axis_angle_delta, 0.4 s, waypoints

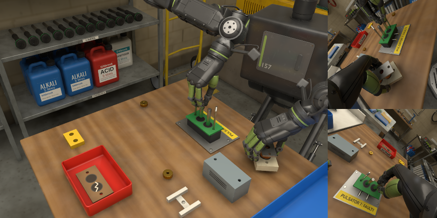R 395 -104 904, 0 1 -100, 97 -25 0, 3, tips 16 36 124, 24 53 125, 7 55 126, -10 43 56, -22 42 51. L 384 100 832, 0 1 -100, -59 81 1, 50, tips 15 -13 124, 21 -78 125, 4 -78 125, -12 -78 122, -28 -74 109. Base. Camera 1013 278 1416, -61 -52 -60, -65 76 0

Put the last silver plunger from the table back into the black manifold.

right position: 0.0 0.0 -0.3; rotation: -0.95 0.30 0.00 1.8; gripper: 0.0; thumb: -0.1 0.9 -0.3; index: -0.1 -0.2 -0.1; middle: -0.1 -0.9 -0.4; ring: 0.0 0.0 0.0; little: 0.1 0.0 0.0
left position: 0.0 0.0 0.1; gripper: 3.5; thumb: 0.0 -3.0 -0.6; index: 0.1 1.6 -0.3; middle: 0.0 1.0 -0.3; ring: 0.0 0.4 0.0; little: 0.0 0.0 0.0
base: 0.0 0.0 0.0
